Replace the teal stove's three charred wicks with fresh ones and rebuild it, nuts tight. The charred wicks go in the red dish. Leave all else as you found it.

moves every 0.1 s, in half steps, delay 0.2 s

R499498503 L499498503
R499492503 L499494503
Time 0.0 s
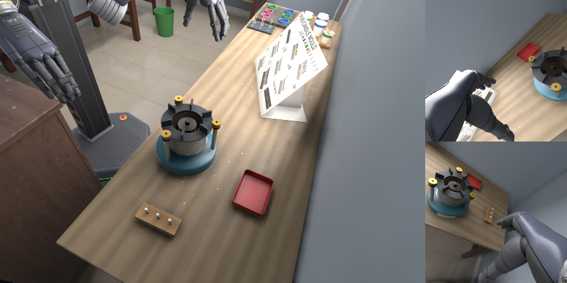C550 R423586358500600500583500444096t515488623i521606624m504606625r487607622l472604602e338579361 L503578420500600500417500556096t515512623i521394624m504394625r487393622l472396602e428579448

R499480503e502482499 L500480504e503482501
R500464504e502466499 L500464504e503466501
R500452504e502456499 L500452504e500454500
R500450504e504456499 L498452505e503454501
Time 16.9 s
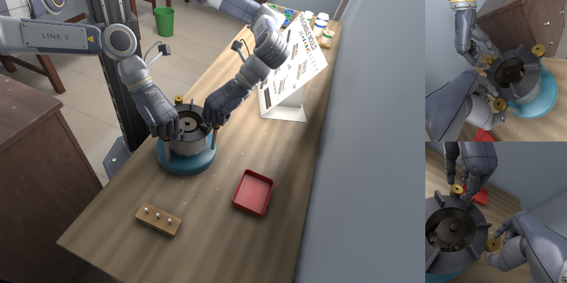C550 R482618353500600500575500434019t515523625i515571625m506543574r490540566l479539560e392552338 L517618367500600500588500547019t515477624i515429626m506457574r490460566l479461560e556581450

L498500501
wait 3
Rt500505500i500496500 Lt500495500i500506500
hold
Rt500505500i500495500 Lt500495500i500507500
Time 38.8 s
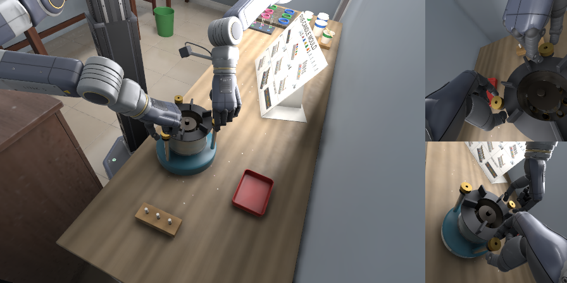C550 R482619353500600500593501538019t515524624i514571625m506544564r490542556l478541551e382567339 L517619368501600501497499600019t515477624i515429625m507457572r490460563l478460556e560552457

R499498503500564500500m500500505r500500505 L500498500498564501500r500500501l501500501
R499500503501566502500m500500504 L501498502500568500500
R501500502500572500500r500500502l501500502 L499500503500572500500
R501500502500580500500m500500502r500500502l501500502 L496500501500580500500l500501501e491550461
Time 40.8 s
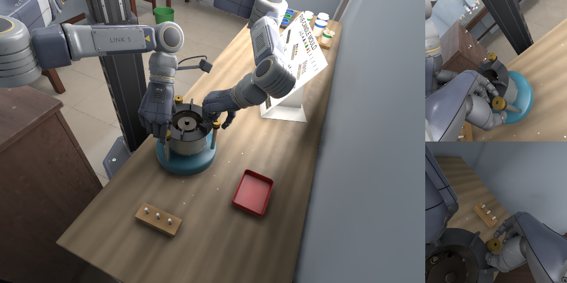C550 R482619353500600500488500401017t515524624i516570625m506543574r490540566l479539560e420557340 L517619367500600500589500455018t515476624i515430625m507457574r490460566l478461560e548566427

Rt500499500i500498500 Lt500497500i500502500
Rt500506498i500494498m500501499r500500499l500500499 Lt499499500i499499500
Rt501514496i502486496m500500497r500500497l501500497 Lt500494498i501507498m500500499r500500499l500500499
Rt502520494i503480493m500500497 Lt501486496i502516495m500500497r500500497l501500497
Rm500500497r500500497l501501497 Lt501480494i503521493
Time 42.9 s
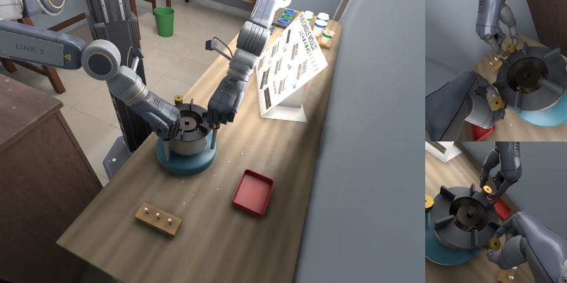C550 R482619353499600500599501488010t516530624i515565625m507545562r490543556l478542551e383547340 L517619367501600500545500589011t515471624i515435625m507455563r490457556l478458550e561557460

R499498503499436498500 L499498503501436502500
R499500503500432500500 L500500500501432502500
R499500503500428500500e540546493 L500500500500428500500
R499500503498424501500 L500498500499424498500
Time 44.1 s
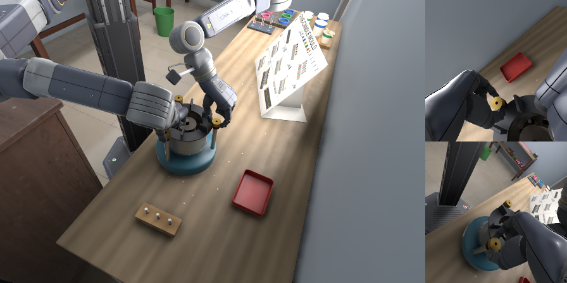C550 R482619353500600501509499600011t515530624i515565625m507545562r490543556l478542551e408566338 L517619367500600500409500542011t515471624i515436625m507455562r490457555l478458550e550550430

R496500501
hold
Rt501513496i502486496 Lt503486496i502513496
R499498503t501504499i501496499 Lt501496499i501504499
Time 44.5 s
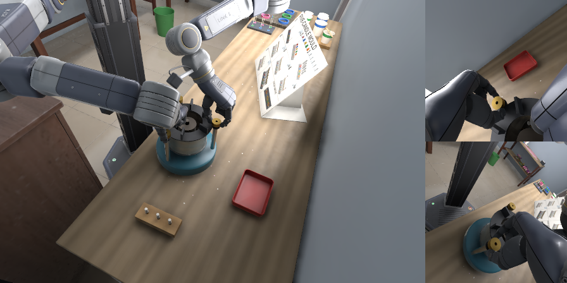C550 R482619353500600501503499600011t515530624i515565625m507545562r490543556l478542551e411565338 L517619367500600501407500537011t515471624i515436625m507455562r490457555l478458550e548551428

R499498503500504500500t500499500i500501500 L498498501500502500500t500501500i500499500
R499498503500516500500t500498500i500502500 L498498501500516500500t500502500i500498500e507490512
R497498503500532500500t500497500i500503500 L498498501498534501500t500503500i500497500
R496498501499552498500i500503500e447502495 L499498503498552501500i500497500
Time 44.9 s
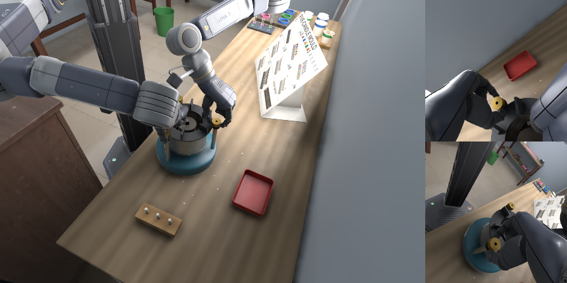C550 R482619353500600501505499600013t515528624i515566625m507545562r490543556l478542551e411565338 L517619367500600501408500539014t515473624i515434625m507455562r490457555l478458550e548551428

R498498501499568498500i500501500 L499500503500568500500i500499500
R499498503500584500500t500498500i500501500m500499504r500499502l501498502e423492500 L499500503500584500500t500502500i500499500m500501504r500501502l500501501e535490579
R501500502500594500500t500498500m500499506r500498506l500499503 L499500503500594500500i500499500m500501506r500502506l501502505
R499498503500596500500t500498500i500501500m500500506l501498506e426468508 L500498504500596500500m499500506r500501504l500502504e527494586
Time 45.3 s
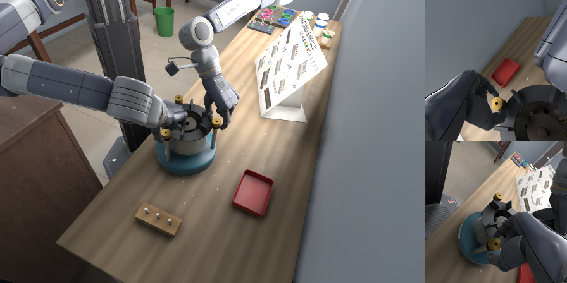C550 R482619353500600500547500588017t515525624i515569625m507545562r490543556l478542551e399565337 L517619367500600501433500575017t515475624i515431625m507455563r490457556l478458550e554548437

R499498503499590498500m500500506 L497498503499590503500i500499500m499500506r500503504l501501506e513476566
R499498503499578498500m499499505r500500502l500500503 L501498502499576503500m500500502r500502504
R501498502501566497500r500500502l500500502e491420510 L502498499498566501500m500500502l501501504
R500498500502562499500m500500502r500500502 L500498500498562501500m500500502l500500502
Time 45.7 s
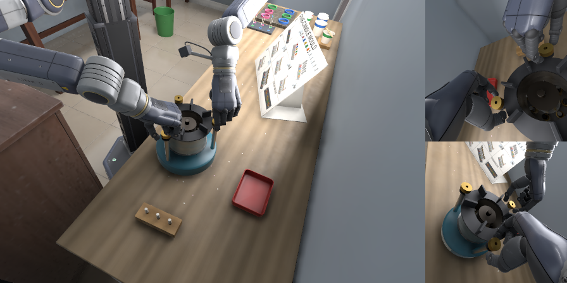C550 R482619353500600499592501538019t515523624i515570625m507544571r490541562l479539557e384558339 L517619368501600501496499600019t515477624i515430625m506456571r490460562l478460557e559545454

R499498503500560500500m500500502r500500502e512444508 L500498500498560501500r500500502l500500501
R500498504500558500500r500500502l501500501e509488501 L498500501498558501500m500500502e511588506
R501500502502560499500 L499500503500560500500r500499501
R500500500500564500500l500500501 L499500503500564500500m500500502r500499501
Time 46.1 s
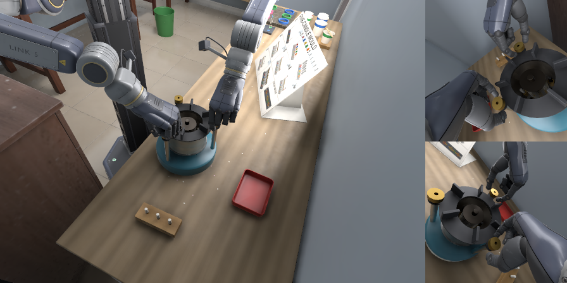C550 R482619354500600499600500493019t515523624i515570625m506543574r490541565l478539559e383542341 L517619367500600500541500591019t515477624i515430625m506456572r490461565l478461559e560549459

R500498500500568500500 L498498501499570498500
R501498502499580498500 L499500503499580498500
R501498502499592498500e582514489 L499500503500590500500
R500498500500596500500 L498500501500596500500
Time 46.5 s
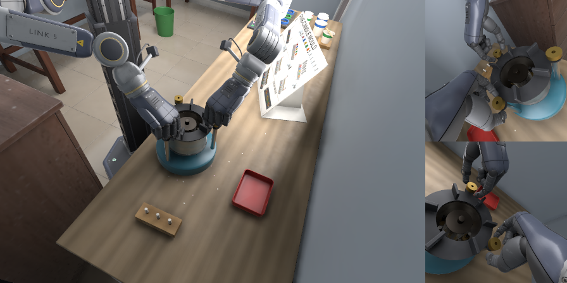C550 R482619353499600500584501446019t515523624i515570625m506543574r490541566l478539560e388542340 L517619367500600500580500561019t515477624i515430625m506456574r490460566l478461559e560565456

R500498500500598500500e607514503 L498498501499598498500e465492404
R499500503501590502500 L499500503499588498500e463478411
R499500503499576503500 L499498503500576500500
R497500503499558503500 L497498503500558500500e467488444
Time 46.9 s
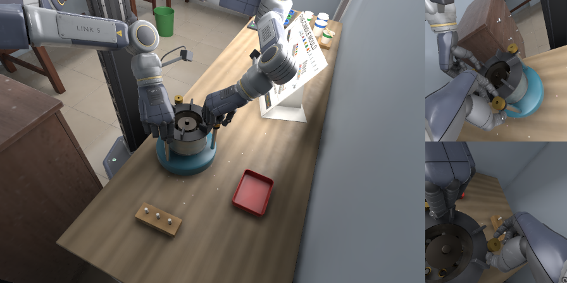C550 R482619353501600500529500404019t515523624i515570625m506543574r490541566l478539560e408546339 L517619367500600500600500494019t515477624i515430625m506456574r490460566l478461559e555568439

R497500503500542500500 L497498503499542498500
R499498503500522500500 L499498503499522498500
R499500503
hold
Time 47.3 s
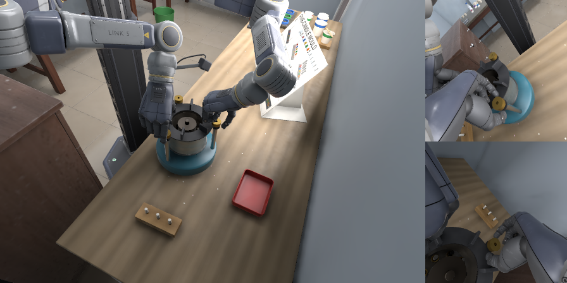C550 R482619353500600500489500401019t515523624i515570625m506543574r490541566l478539560e421549341 L517619367499600499590500456019t515477624i515430625m506456574r490460566l478461559e549565428

hold
Rt500503500i499497500 Lt500497500i500502500
Rt500504500i499496500 Lt500496500i500503500
Ri500496500 Li500503500
Rt500503500i500495500 Lt500497500i500503500
Rt500503500i500495500 Lt500497500i500503500
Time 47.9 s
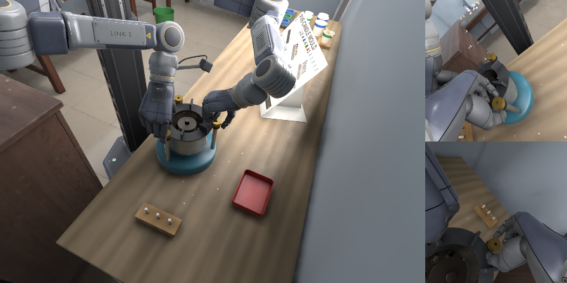C550 R482619354500600500489500401015t515526624i515568625m506543574r490541566l478539560e422549341 L517619367500600500589500455016t515475624i515431625m506456574r490460566l478461559e548565427

Rt500503500i500501500 Lt500502500i500503500
Rt500506499i501493498m500500499l501500499 Lt500498500
Rt501513496i502484495m500500497r500500497l501500497 Lt501489497i501509497m500500498r500500498l501500498
Rt502519494i503478493 Lt501481495i502517495m500500497r500500497
Rt502519494m500500497r500500497l501500497 Lt502480494i503519494m500500497r500500497l501500497
R499498503500498500500t502520494m500500497r500500497l501500498 L499498503500498500500t501480494i503519494m500500497r500500497
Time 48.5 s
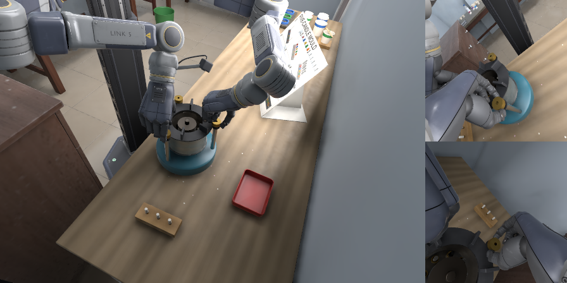C550 R482619353500600500489500401010t515529624i515565625m506543573r490541565l479539559e422549341 L517619367500600500589500455012t515472624i515434625m506456574r490460566l479461559e548565427

R499498503500484500500m500500497l500500498 L499500503500484500500m500500497r500500497l500500498
R499498503500468500500m500500497r500500497l500500498 L499500503500468500500m500500497r500500497l500500498
R499498503500448500500e453484490 L499498503500448500500m500500497r500500497l500499498e528504543
R498498501500432500500i504479492m500500497r500501497l500501498 L498500501500432500500
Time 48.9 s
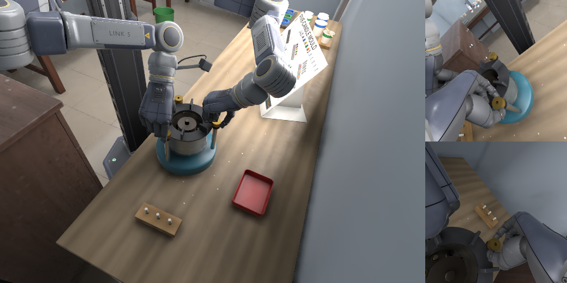C550 R482619353500600500494500400010t515529624i515564625m506544569r490540561l479539555e420549341 L517619367500600500592500460010t515471624i516435625m506456570r490460562l479461556e549566428

R498498501500416500500e410482490 L498500501500416500500t504480494m500500497r500499497l500499498e534504575
R499500503502404499500m500500497r500501498l500501498e397484495 L498500501500404500500
R499498503501406497500 L498500501500406500500m500500497l500499498
R499498503501412497500e412488506 L498498501500412500500e522482567
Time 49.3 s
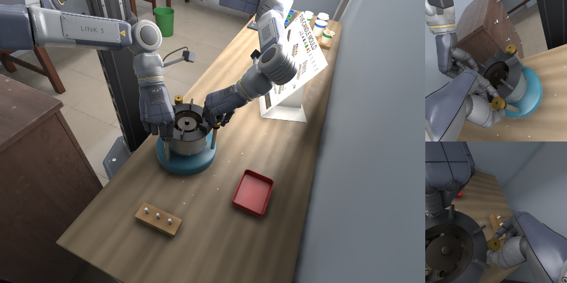C550 R482619353499600500542500409010t515529624i516564625m506544566r490541558l479540553e407546339 L517619367500600500600500508010t514471624i516435625m507456566r490460559l479459553e556566441

R497500503500422500500i503479493m500501499r499501499l500501499 L498500501500422500500m500499498r500499499l500499499
R497500503500430500500 L499500503498430501500
R499500503502436499500e479496506 L499498503498436501500e503446525
R499500503502442499500 L498500501500440500500r499498499
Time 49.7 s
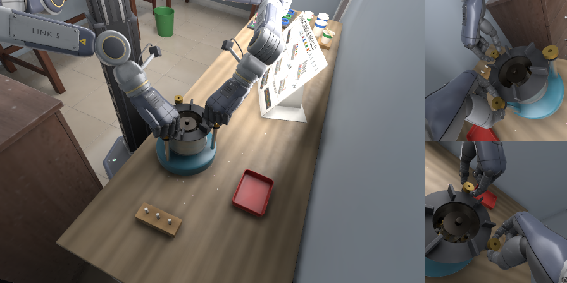C550 R482619353499600499589500455010t515529624i516565625m506544564r490542557l478541551e388542340 L517619367501600501573499568010t514471624i516436625m507455563r490459557l478458551e561562456

R499500503502442499500e481538497 L500500500500442500500
R499500503500442500500e477580492 L498500501500442500500
R499498503500440500500 L498500501500440500500e491468482
R499500503500436500500 L498500501500436500500
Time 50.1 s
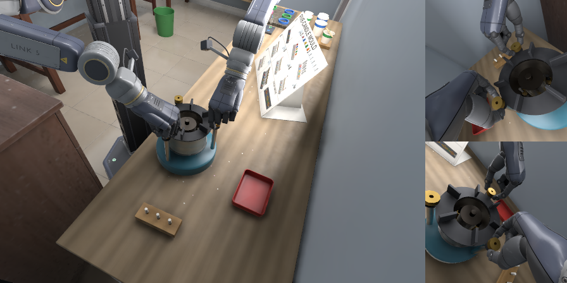C550 R482619353500600500600500499010t515530624i517565626m506545563r490542556l478542551e383544340 L517619367500600500536500593011t514471624i516435625m507455563r490457556l478458551e561549459

R499500503500432500500 L499500503500432500500
R497500503500428500500 L501500502500428500500
R497500503498420501500t504520493i502479492r500501499e559534492 L500500500500420500500
R499500503498410501500 L498500501500408500500
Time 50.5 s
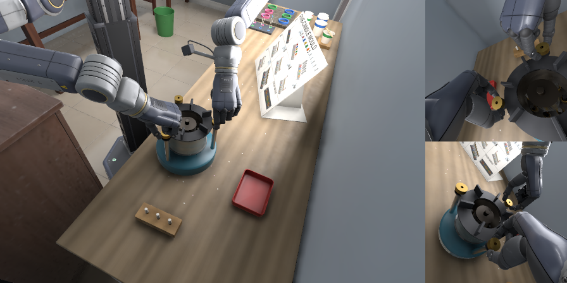C550 R482619353500600500590500544010t515530624i517565626m506545563r490542556l478542551e383561339 L517619367501600500489500599010t514471624i516435625m507455563r490457556l478458551e559544455

R499500503500408500500e588510495 L498500501500406500500e466516408
R496500501500414500500 L500500500500414500500
R496500501498428501500e574494503 L499500503500428500500t505480493e465510432
R496500501498446501500e557482503 L499500503502446499500e470496450
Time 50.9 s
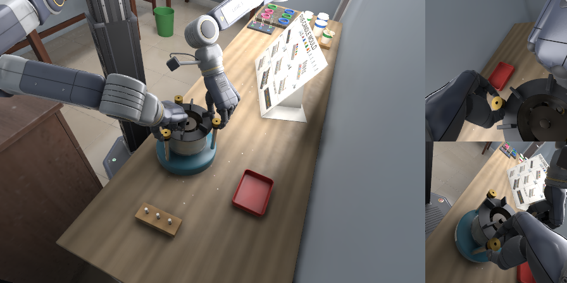C550 R483619353500600500545499589010t516529624i516564625m506545563r490543556l478542551e398567337 L517619367500600500432500573011t514471624i516436625m507455563r490457556l478458551e554547439

R496500501500466500500 L499500503502464499500
R496500501500484500500
L498500501500496500500
hold
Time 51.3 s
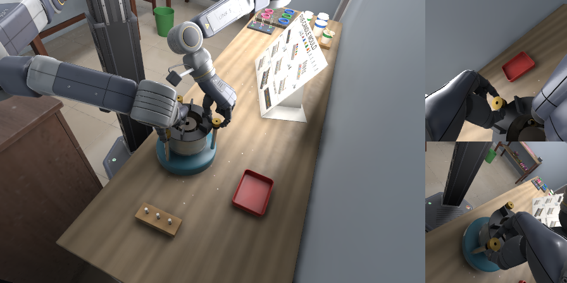C550 R483619353501600501504499600010t517529624i516564625m506545563r490543556l478542551e410565338 L517619367500600500408500539011t515471624i516436625m507455563r490457556l478458551e548548428

Rt501520493
hold
Re503514501
Re503530503
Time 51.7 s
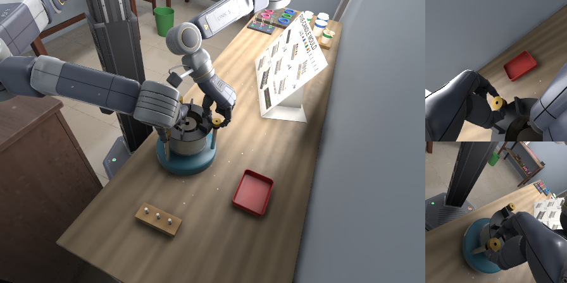C550 R483619353501600501502499600010t516529624i516564625m506545563r490543556l478542551e411565338 L517619367500600500407500537011t515471624i515436625m507455563r490457556l478458551e548548428

Rt501514496i502486496e503528503 Lt503486496i502513496
R496498501t500504499i500496499 Lt501496499i501504499
R496498501498504501500t500499500i500501500 L498498501500502500500t500501500i500499500
R496498501498518501500t500498500i500502500 L498500501500516500500t500502500i500498500e507490512
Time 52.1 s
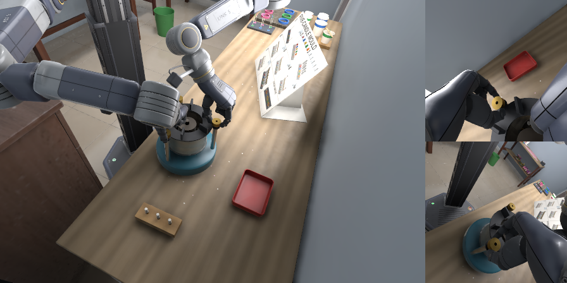C550 R482619353501600501502499600011t516529624i516564625m506545563r490543556l478542551e411569338 L517619367500600500407500537011t515471624i516435625m507455563r490457556l478458551e548548428

R498498501500534500500t501497500i501503500 L498500501500534500500t501503500i500497500
R499498503500552500500t501496500i500503500 L499498503500552500500t500503500i500497500
R499500503500568500500i500503500 L499498503500568500500t500502500i500498500e533490562
R499500503499584498500t500498500m500499503r500498502l500499502 L499498503500582500500t500502500m500501505r500501502l500500502
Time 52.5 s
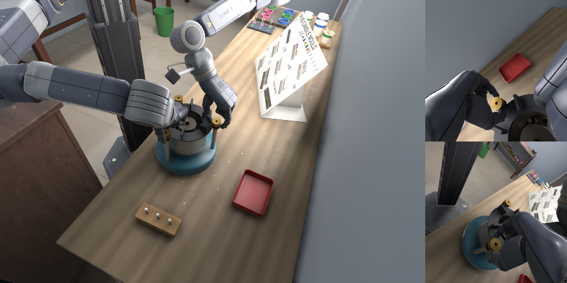C550 R482619353500600500520500598016t516526624i516568625m506545563r490543556l478542551e407570338 L517619367500600500415500553016t516475624i516432625m507455563r490457556l478458551e549546431

R499498503499594498500m500500506r500499504l500499503e414502506 L499500503500592500500i500499500m500501506r500502506l501502505e534492588
R499498503500594500500t499500500m500500506r500497505l501497504 L500500504501596502500m500500506r500501504l501503504
R498498501500590500500t499500500m500500506r500499506l501499505e438474507 L500498504501590502500m500500506r501503504l501502504e516484567
R501498502501578497500m500500502 L500498500498578501500m500501505r500502504l500500503
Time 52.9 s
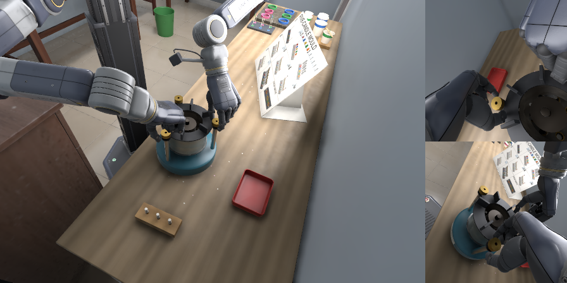C550 R482619353500600499575501566019t516523624i516570626m506544568r490541559l478540553e390572338 L517619367501600501464499593018t515477624i516430625m507456568r490459560l478459555e556544446

R499498503501566497500m500500502r500501503l500500503e475458503 L502498499496566501500
R498498501502562499500m500500502r500500502 L502498499499562503500m500500502r500500502l500500502
R499498503500562500500i499500500r500500502l500500502e499476496 L500498500498562501500r500499502e515566516
R500500504500562500500m500500502l501500501 L499500503498564501500i499499500
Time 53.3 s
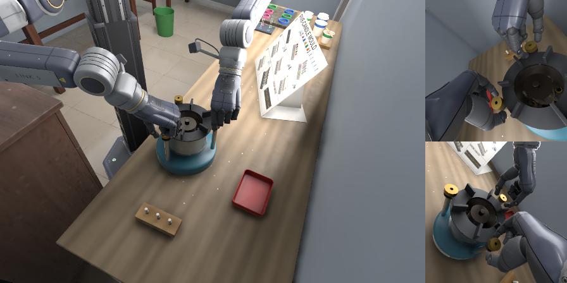C550 R482619353500600500599500516019t515523624i516571626m506544572r490541564l478539558e380564340 L517619367500600501519499598018t515477624i516430625m507457573r490461564l478460558e559543457

R501500502500568500500 L500500504500568500500
R500500500500576500500 L499500503499576498500
R500498500500586500500 L498500501499586498500
R500498500500594500500e586508488 L498500501500594500500e482536432
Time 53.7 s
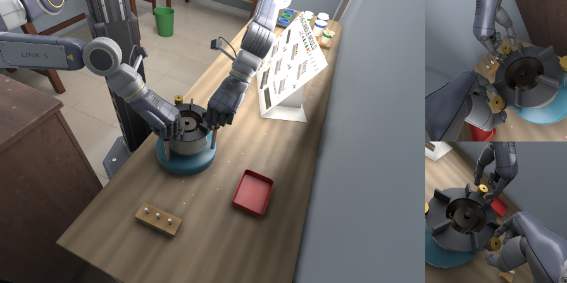C550 R482619354500600500594500467019t515523624i515571626m506544574r490540566l479539559e381560339 L517619367500600500564500577019t515477624i515429625m507456574r490460566l478461559e561558459

R500500500500598500500 L498500501500598500500
R500500500500600500500e614512500 L498498501499600498500e465502406
R499498503500594500500 L497498503499592498500
R497498503499582503500e590494510 L499498503500580500500
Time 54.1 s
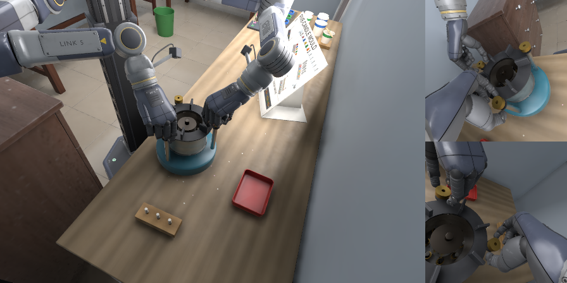C550 R482619353500600500550500414019t515523624i515571626m506544574r490540566l479539559e397563337 L517619367499600500599501517019t515477624i515429625m507456574r490460566l478461559e558567446

R497500503499564503500e571470511 L499500503500564500500
R499498503499548503500e550468508 L497498503499546498500
R499498503501528502500e529482508 L499498503501528497500
R499500503500510500500
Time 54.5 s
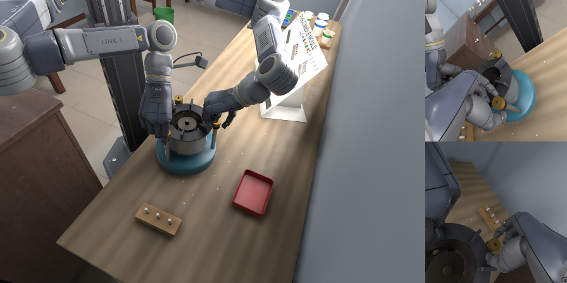C550 R482619353500600499497499400019t515523624i515571626m506544574r490540566l479539559e417561339 L517619367499600499593501463019t515477624i515429625m507456574r490460566l478461559e550566430

hold
hold
Rt500501500i500497500 Lt499499500i500501500
Rt500504500i500494500 Lt499496500i500504500
Ri500494500 Lt500496500
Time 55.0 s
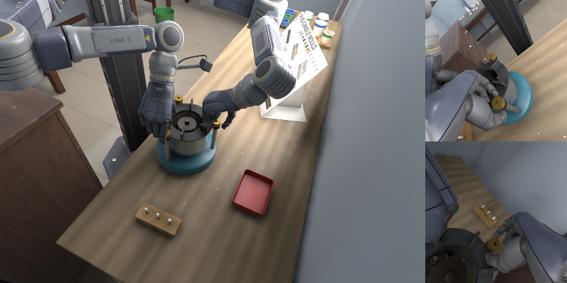C550 R482619353500600500489500401019t515523624i515571626m506544574r490540566l479539559e420559340 L517619367500600500589500455019t515477624i515429625m507456574r490460566l478461559e548565426

Rt500504501i500495500 Lt500496500i500504500
Rt500503500i500499499 Lt500497500i500504500
Rt500504500 Lt500497500i500505500
Rt500506498i501491498 Lt501496499i501505499
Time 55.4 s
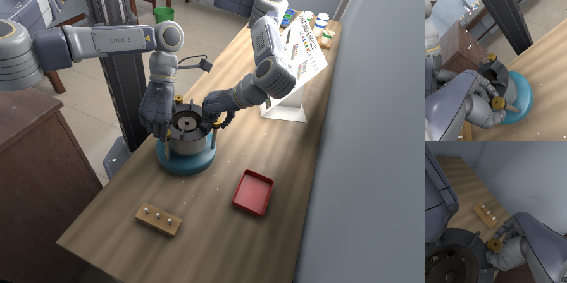C550 R482619353500600500489500401013t515527624i515566626m506544574r490540566l479539559e420559340 L517619367500600500589500455014t515473624i515432625m507456574r490460566l478461559e548565427

Rt501513496i503482495m500500497r500500497l500500498 Lt501488497i502512497m500500497r500499498l501500498
Rt502520493i504475492 Lt502481494i503519493r500500497
R499498503500488500500i504477492m500500497r500500497l501500497e490476497 L499498503500488500500t501481494i503520493m500500497r500500497l501500497
R499498503500472500500m500500497r500500497e479458495 L499498503500472500500t501480494i503521493m500500497r500500497
R499498503500454500500m500500497l501501498 L499498503498454501500m500500497r500500497l501500498
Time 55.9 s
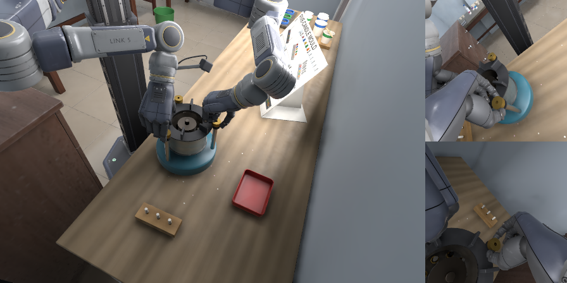C550 R482619353500600500489500401010t515529624i515564625m507544572r490540564l479539558e420559340 L517619367500600500589500455010t516471624i515435625m507456572r490460564l479460558e548565427

R499498503500438500500m500500497r500500497l500500498 L499498503498436501500m500500497r500500497l500500498e533504556
R499498503500420500500 L498498501500420500500t503479493m500500497r500500497l500500498
R499498503502406499500m500500497r500501497l500500498 L498500501500406500500e535504585
R499498503502404499500 L499498503500404500500m500500497r500499498l500499498
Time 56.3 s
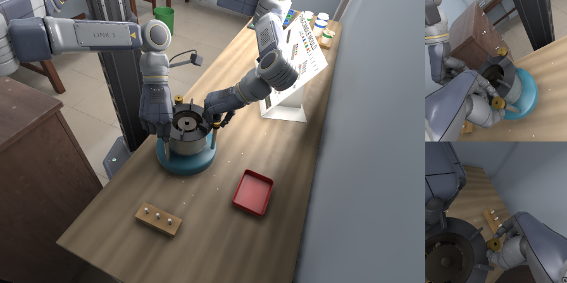C550 R482619353500600500522500402010t516529624i516564625m507544568r490540561l479540555e412552338 L517619367500600500599500487010t514471624i515435625m507456568r490460560l479460555e553566435

R497498503499410498500m500500497r500501498l500501498 L499498503500410500500e523482575
R497500503499418498500 L500500500498420501500t504480493m500500497r500499498l500499498
R497500503502428499500 L500498500498428501500e511460539
R497498503503434501500m500501499r500501499l500501499 L498498501500432500500
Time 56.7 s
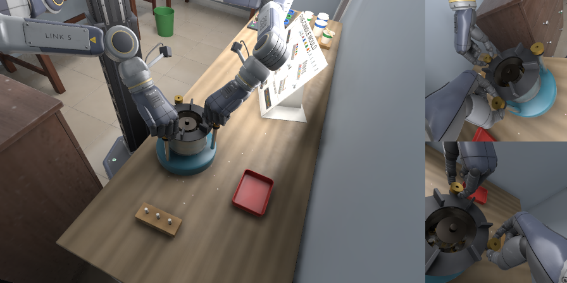C550 R482619353500600499579500439010t516529624i516564625m507544565r490541558l479540553e391550338 L517619367500600501585499553010t514471624i515435625m507456565r490459558l479460552e560565453

R499498503502436499500 L498498501500436500500m500499499r499499499l500499499
R499500503502438499500 L500500500500436500500e493426498
R497498503500440500500 L499500503500436500500
R497498503500438500500 L499500503500438500500e492466484
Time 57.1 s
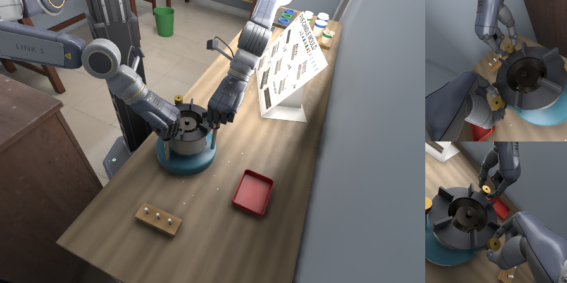C550 R482619353500600499599500487010t516529624i516564626m507545563r490542557l478541551e382549340 L517619367500600500547500588010t515471624i515435625m507456563r490459556l478459551e561554460

R499500503500434500500 L498500501500436500500e495500476
R497500503501432502500 L498498501500432500500
R497498503501428502500 L498498501500428500500
R497500503500420500500e557536493 L498500501500420500500
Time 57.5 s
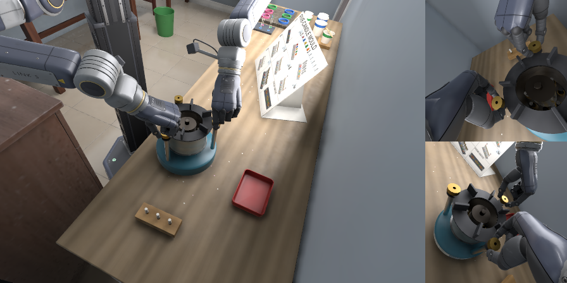C550 R482619353501600500594500533010t516529624i516564626m507545563r490542556l478541551e381559339 L517619367500600500502500600010t515471624i515435625m507455562r490458556l478458551e559544457

R496500501500410500500 L498500501500410500500
R497500503498408501500e588506495 L498498501500406500500e468510412
R497500503498414501500 L498500501500414500500
R496500501498428501500e576492502 L498500501500428500500e465510432
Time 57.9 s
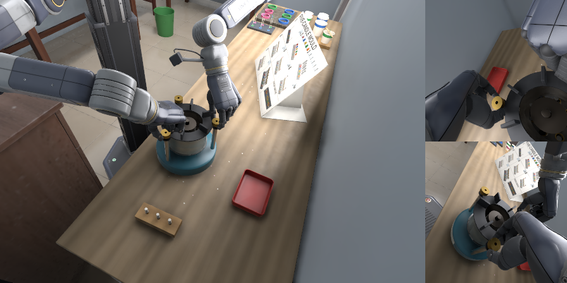C550 R482619353501600500559499580010t515529624i516564626m507545563r490542556l478541551e393568338 L517619367500600500445500584010t515471624i515436625m507455562r490458556l478458551e556546444

R496500501501446502500e559482503 L499498503502446499500e469496448
R496498501499466503500 L499498503502464499500
R496498501498486501500
L498500501500496500500
